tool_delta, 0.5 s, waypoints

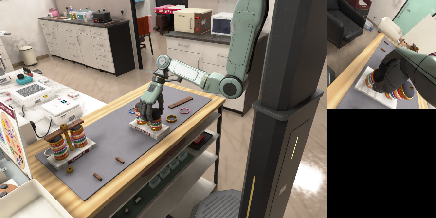R -87 614 966, -1 100 0, -64 0 -76, 55, tips 20 14 149, 27 88 150, 5 89 150, -16 81 146. Base. Camera 723, -4 51 86, 100 7 0

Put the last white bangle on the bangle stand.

R499499473500500500516t500493500i500513500m500512500r500514500 B500500500
